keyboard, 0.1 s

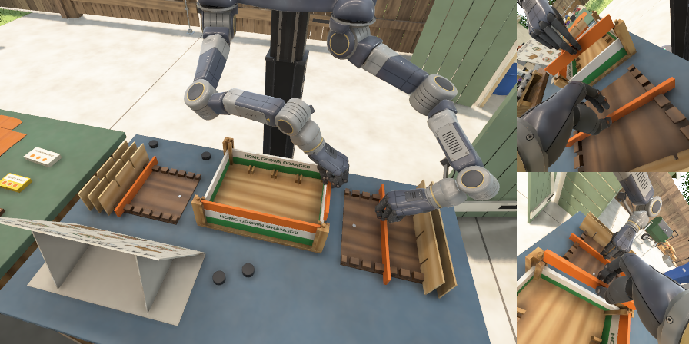R 208 600 531, 4 100 -5, 96 -5 -26, 3, tips 14 38 124, 24 56 125, 5 56 125, -10 43 56, -22 42 51. L 387 682 470, -5 100 2, 97 6 -24, 15, tips 15 -32 125, 24 -61 125, 6 -61 125, -10 -40 66, -21 -39 59. Base. Camera 749, 1 73 69, 100 -1 0

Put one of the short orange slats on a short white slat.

R> f3 i1 x3 L> x1
